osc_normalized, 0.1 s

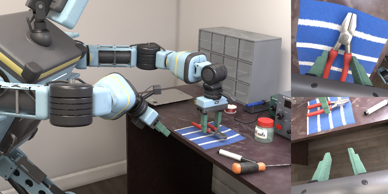R 525 89 825, 48 50 -72, 72 -70 0, 38. L 665 266 777, -1 0 -100, -70 -71 0, 49. Camera 799 -1034 1327, -27 91 -32, 96 28 0

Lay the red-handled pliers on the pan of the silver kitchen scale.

[0.000, 0.000, 0.000, 0.000, 0.000, 0.000, 0.31, 0.003, 0.000, 0.084, 0.000, 0.000, 0.000, 0.36]
